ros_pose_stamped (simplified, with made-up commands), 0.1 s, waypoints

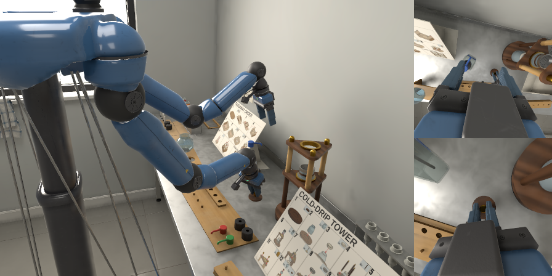R 615 93 73, 37 22 -90, 51 -86 0, 17. L 707 211 356, 30 -1 -95, 1 -100 1, 80. Base. Camera 53 -943 824, 28 87 -40, 95 -31 1
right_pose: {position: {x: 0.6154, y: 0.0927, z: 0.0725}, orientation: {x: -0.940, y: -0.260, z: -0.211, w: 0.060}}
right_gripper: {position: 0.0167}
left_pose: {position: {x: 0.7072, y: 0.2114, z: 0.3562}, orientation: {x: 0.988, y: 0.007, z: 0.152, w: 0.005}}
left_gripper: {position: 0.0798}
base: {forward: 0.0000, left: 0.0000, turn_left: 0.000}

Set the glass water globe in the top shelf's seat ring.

right_pose: {position: {x: 0.6155, y: 0.0930, z: 0.0723}, orientation: {x: -0.940, y: -0.260, z: -0.210, w: 0.060}}
right_gripper: {position: 0.0000}
left_pose: {position: {x: 0.6969, y: 0.2378, z: 0.3470}, orientation: {x: 0.990, y: -0.005, z: 0.143, w: 0.006}}
base: {forward: 0.0002, left: 0.0003, turn_left: 0.000}
